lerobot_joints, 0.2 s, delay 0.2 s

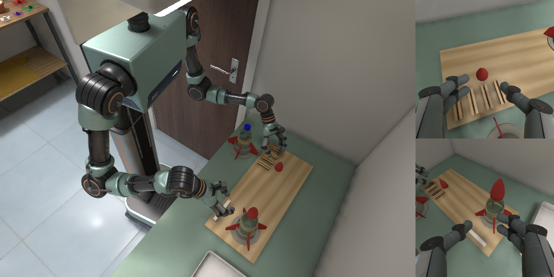R joints -8 22 128 35 -77 77, 483 -213 215, 58 34 -74, 50 -87 -1, 42, tips 0 -30 145, 12 29 146, -12 29 147. L joints 8 1 95 21 -72 57, 576 168 103, 50 -32 -80, -53 -85 0, 53, tips 0 36 145, 12 -35 147, -12 -35 146. Torso joints 816. Base. Camera 556 -598 1060, -24 57 -79, 90 43 3
{"right_j1.pos": -7.5, "right_j2.pos": 21.6, "right_j3.pos": 128.4, "right_j4.pos": 34.8, "right_j5.pos": -77.2, "right_j6.pos": 76.6, "right_grip.pos": 33, "right_thumb_x.pos": 0.0, "right_thumb_y.pos": -30.4, "right_thumb_z.pos": 145.2, "right_index_x.pos": 11.5, "right_index_y.pos": 28.9, "right_index_z.pos": 146.1, "right_middle_x.pos": -11.5, "right_middle_y.pos": 29.0, "right_middle_z.pos": 146.5, "left_j1.pos": 7.6, "left_j2.pos": 1.0, "left_j3.pos": 95.3, "left_j4.pos": 20.6, "left_j5.pos": -71.9, "left_j6.pos": 57.2, "left_grip.pos": 42, "left_thumb_x.pos": 0.0, "left_thumb_y.pos": 35.6, "left_thumb_z.pos": 145.1, "left_index_x.pos": 11.5, "left_index_y.pos": -34.9, "left_index_z.pos": 146.5, "left_middle_x.pos": -11.5, "left_middle_y.pos": -35.0, "left_middle_z.pos": 146.4, "t1.pos": 815.8, "forward.pos": 0.0, "left.pos": 0.0, "turn_left.pos": 0.0}

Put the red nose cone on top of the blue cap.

{"right_j1.pos": -7.5, "right_j2.pos": 21.6, "right_j3.pos": 128.4, "right_j4.pos": 34.9, "right_j5.pos": -77.1, "right_j6.pos": 76.6, "right_grip.pos": 34, "right_thumb_x.pos": 0.0, "right_thumb_y.pos": -30.9, "right_thumb_z.pos": 145.1, "right_index_x.pos": 11.5, "right_index_y.pos": 28.4, "right_index_z.pos": 146.0, "right_middle_x.pos": -11.5, "right_middle_y.pos": 28.3, "right_middle_z.pos": 146.4, "left_j1.pos": 8.9, "left_j2.pos": 0.6, "left_j3.pos": 92.7, "left_j4.pos": 20.1, "left_j5.pos": -70.7, "left_j6.pos": 56.6, "left_grip.pos": 43, "left_thumb_x.pos": 0.0, "left_thumb_y.pos": 36.0, "left_thumb_z.pos": 145.2, "left_index_x.pos": 11.5, "left_index_y.pos": -35.3, "left_index_z.pos": 146.6, "left_middle_x.pos": -11.5, "left_middle_y.pos": -35.4, "left_middle_z.pos": 146.5, "t1.pos": 815.8, "forward.pos": 0.1, "left.pos": 0.0, "turn_left.pos": 0.0}
